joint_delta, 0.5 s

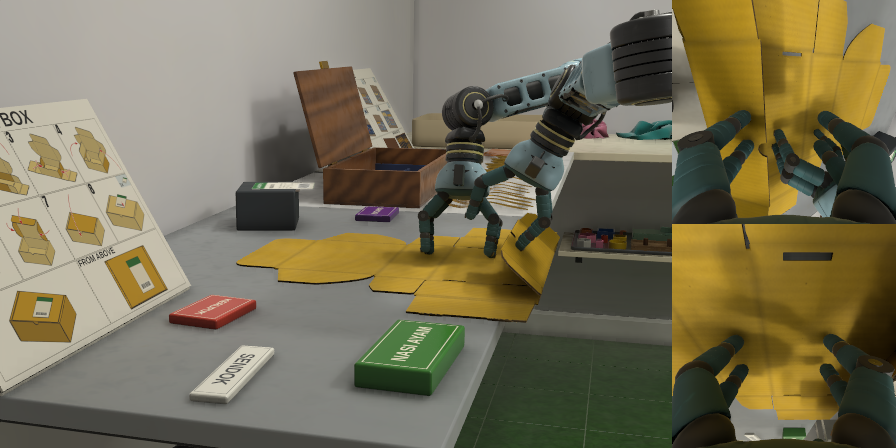R joints 80 6 -96 41 -75 68 30, 598 -23 823, 0 30 -95, -100 -1 0, 83, tips 18 -50 131, 19 49 131, -19 49 131, -19 -50 131. L joints 85 23 -98 99 -126 76 84, 529 29 872, 49 0 -87, 87 0 49, 69, tips 19 43 131, 19 -42 131, -19 -43 131, -19 43 131. Torso joints 659. Base. Camera 372 1392 1139, 28 -94 -19, -96 -29 -1

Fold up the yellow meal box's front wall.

R491500500497498488494505t501502500i500506499m500500500r500499500 L496500495496487492505497t500500500i500503500m500504500r500501500 T499 B500500500
